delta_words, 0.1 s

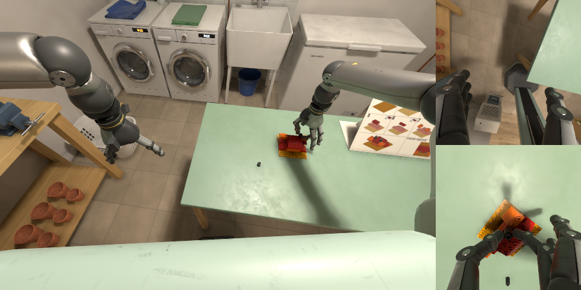R 387 635 488, 1 100 -2, 59 -2 -81, 15, tips 0 -17 144, 23 78 145, 0 15 147, -23 77 145. L -258 469 284, 0 100 0, 100 0 4, 126, tips 0 76 145, 23 -74 147, 0 -74 147, -23 -74 147. Base. Camera 1529, 0 83 56, 100 0 0

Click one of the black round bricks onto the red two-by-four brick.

R right 0 open 13t500494500i500513493m500506500r500515492 L right 0 B500500500
